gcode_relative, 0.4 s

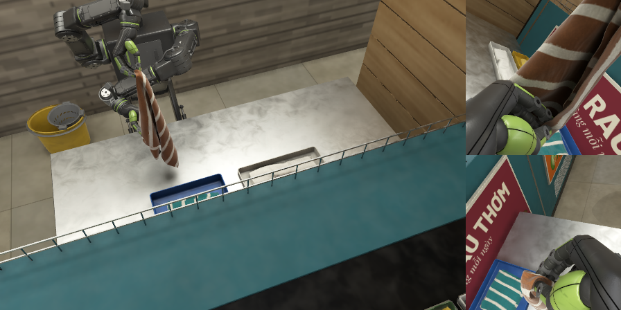R 521 -63 1358, 64 31 -70, 8 -94 -34, 0, tips 16 46 121, 21 61 125, 4 59 125, -13 54 122, -28 56 110. L 553 -103 1110, 95 -13 -28, -13 -99 0, 0, tips 16 -49 121, 24 -55 126, 3 -51 124, -12 -48 122, -28 -50 110. Base. Camera 1592 -105 2164, -61 20 -77, 34 94 -2

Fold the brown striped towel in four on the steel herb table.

T1 G91 G1 X8.7 Y-3.5 Z-1.2 A-1.3 B-0.1 C1.2 S0.0
T2 G91 G1 X-13.2 Y7.4 Z1.7 A1.1 B2.7 C-5.1 S0.0
